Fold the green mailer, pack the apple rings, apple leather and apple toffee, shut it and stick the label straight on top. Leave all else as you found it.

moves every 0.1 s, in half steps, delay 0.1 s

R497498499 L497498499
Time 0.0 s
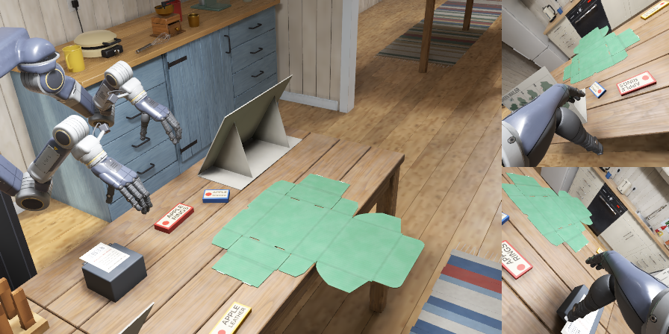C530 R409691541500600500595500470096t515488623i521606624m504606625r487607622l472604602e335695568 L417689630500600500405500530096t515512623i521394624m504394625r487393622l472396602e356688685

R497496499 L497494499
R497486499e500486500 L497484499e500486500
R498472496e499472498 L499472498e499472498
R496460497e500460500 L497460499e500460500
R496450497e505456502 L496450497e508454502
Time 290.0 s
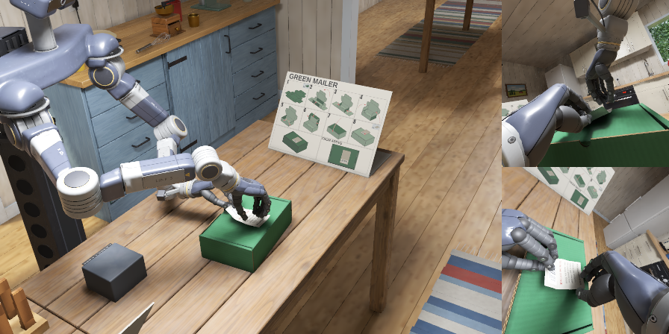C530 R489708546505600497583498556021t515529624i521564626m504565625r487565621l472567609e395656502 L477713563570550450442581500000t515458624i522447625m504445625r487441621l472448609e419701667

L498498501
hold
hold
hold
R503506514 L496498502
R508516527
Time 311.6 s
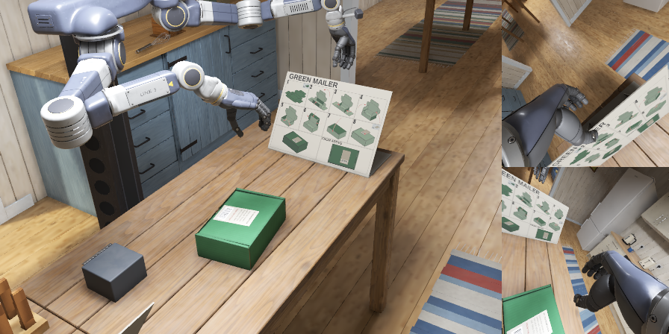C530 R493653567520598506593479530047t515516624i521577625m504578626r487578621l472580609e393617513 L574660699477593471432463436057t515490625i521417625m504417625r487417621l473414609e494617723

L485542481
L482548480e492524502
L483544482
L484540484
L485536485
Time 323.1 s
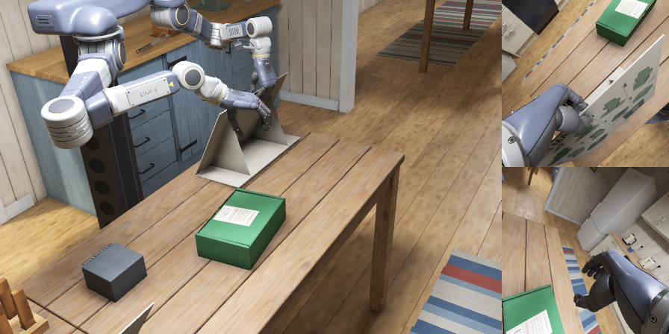C530 R493653567520598506593479530047t515516624i521577625m504578626r487578621l472580609e393617513 L496677675458586528442451565000t517459624i521446626m504448624r488452621l473450609e462641743

L515510490505500509500
L508506493503500505500
hold
L500504500t495465481i497525487m500502499r501503498
hold
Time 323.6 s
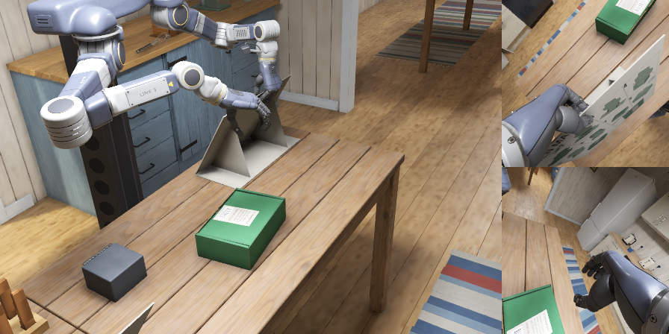C530 R493653567520598506593479530047t515516624i521577625m504578626r487578621l472580609e393617513 L498678674454583531444446563000t516460624i521447626m504449624r488453620l473450609e468640739

Rt500496500i500504500m500504500r500504500l500504500 Lt498473488i498519491m500501500r500502499
Rt500488500i500513500m500512500r500513500l500512499 Lt498490497i499507498r500501500
Rt500488500m500512500 Lt500501500i500499500m500499500r500499500l500499500
Ri500508500 Lt500501500i500497500m500497500r500498500l500497500
Lt500501499i500494500m500496500r500496500l500496500
L496500502499500498500t500502499m500495500r500495500l500495500
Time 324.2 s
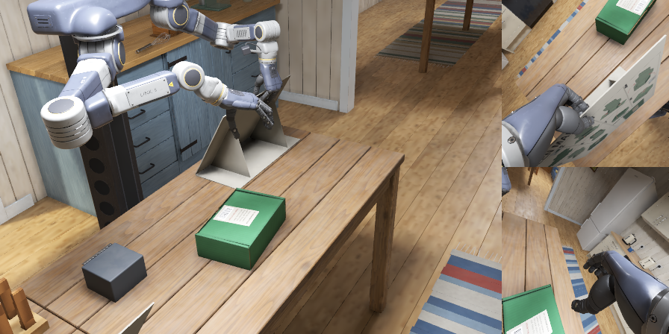C530 R493653567520598506593479530072t515504625i521590626m504590626r487591621l472592608e393617513 L498679673454583531444446563003t517465625i521446626m504447624r488452620l473448609e468640739

Lt499510499i500488500m500488501r500483501l499484500
Lt498520499i500483500m500480501r500480501l498480500
Lt498525500i500478500m500478501r500472501l499476500
Lt499518500i500481500m500484501r500479501l500480500
L500494500t500509500m500488500l501487500e506490503
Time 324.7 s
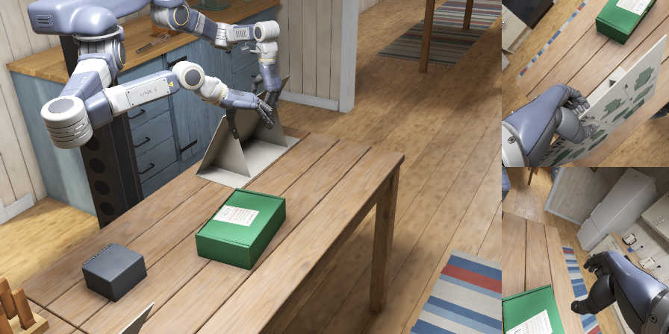C530 R493653567520598506593479530073t515503624i521591626m504590626r487591621l472592608e393617513 L498679673454584530444447563049t515487625i521422626m504423625r488423622l471422610e468640739

L509474495i500495499r500494500l501494499
R495500498 L520450487
R480502488500502500500 L524438482e548458487
R462504477501506502500 L523434480e549436493
R455504472499506503500 L521428484e545426495
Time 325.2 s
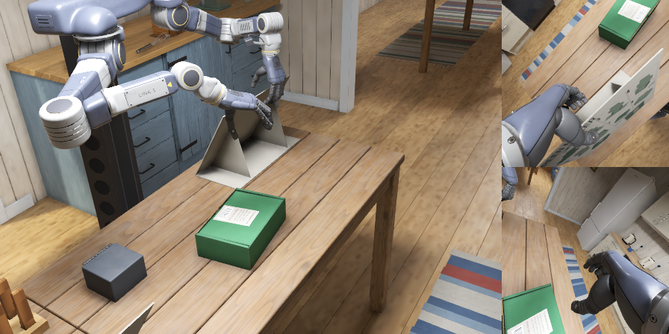C530 R491654565520598506594479528073t515503624i521591626m504590626r487591621l472592608e388617513 L503668670454584530444447563063t515492624i521414625m504415625r488414622l473412609e477630738

R454504471499506503500 L517424486498498496500e536422499
R454504471499506503500 L511432494494496489500e512444509
R455504472499506503500 L506446503490492482500e491474516
R454506475499506503500 L501462511486490475500e470498528
R459504475499506503500 L497472515484488470500e455512534
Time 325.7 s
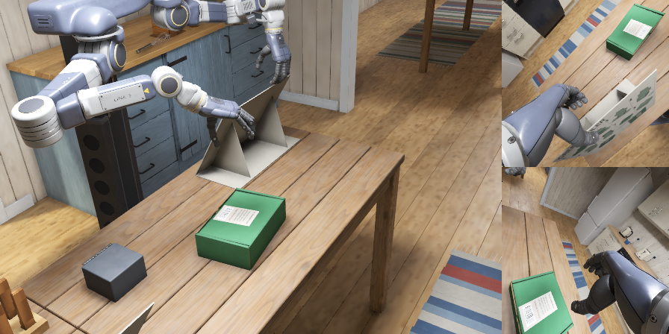C530 R480655558518598505595481523073t515503624i521591626m504590626r487591621l472592608e375617516 L507652668460588526438453564063t515493624i521414625m504415625r488414622l472412609e481618739

R473502485 L495474516483488468500e447520536
R490500494 L494476515483486468500
L494476515483486468500
L494478515483488468500
L494478515483488468500e441550510
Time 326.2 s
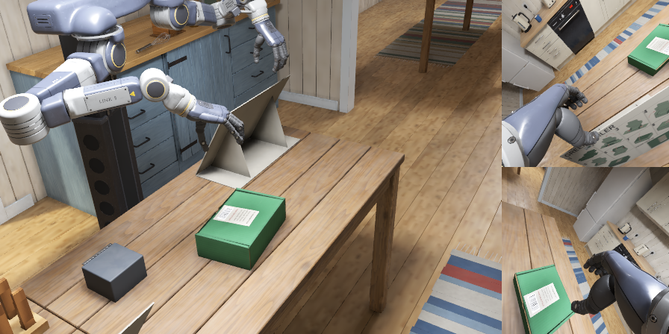C530 R474656554517598504596483521073t515503624i521591626m504590626r487591621l472592608e367617519 L507644671489599505420488559063t515493624i521414625m504415625r488414622l472412609e463626750

L494476515483486468500
L494476515484486468500
L493478513486488471500
L495488507490494482500
L497496504
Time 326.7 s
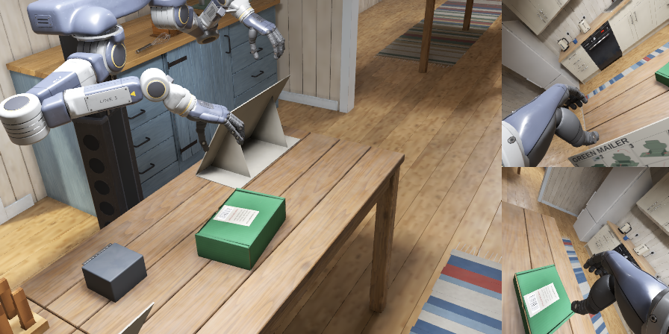C530 R474656554517598504596483521073t515503624i521591626m504590626r487591621l472592608e367617519 L507639674516598491415518550063t515492624i521414625m504415625r488414622l472412609e449637750

hold
hold
hold
hold
hold
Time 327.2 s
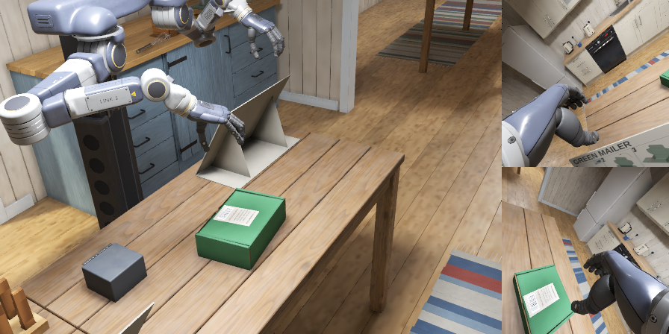C530 R474656554517599504596483521073t515503624i521591626m504590626r487591621l472592608e367617519 L507638674518598490415521549063t515493624i521414625m504415625r488414622l472412609e447639750

hold
hold
hold
hold
hold
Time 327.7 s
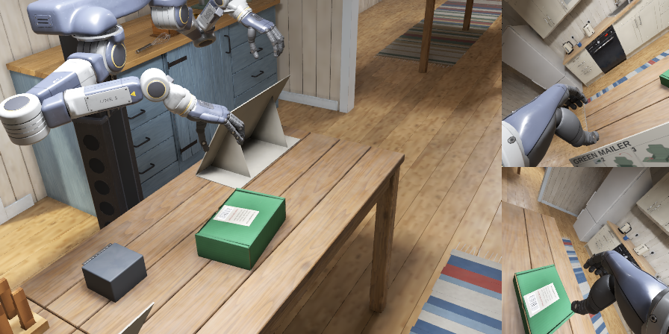C530 R474656554517598504596483521073t515503624i521591626m504590626r487591621l472592608e367617519 L507638674518598490415521549063t515493624i521414625m504415625r488414622l472412609e447639750

hold
hold
hold
hold
hold
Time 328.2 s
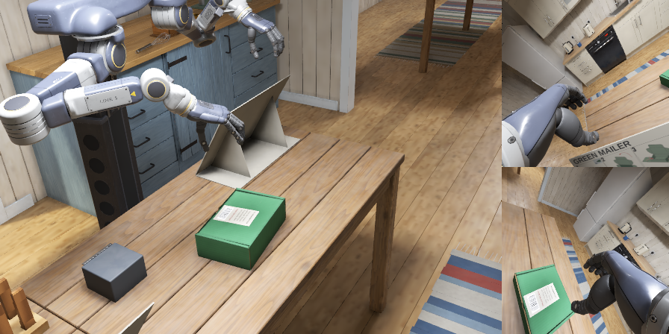C530 R474656554517598504596483521073t515503624i521591626m504590626r487591621l472592608e367617519 L507638674518598490415521549063t515493624i521414625m504415625r488414622l472412609e447639750

done
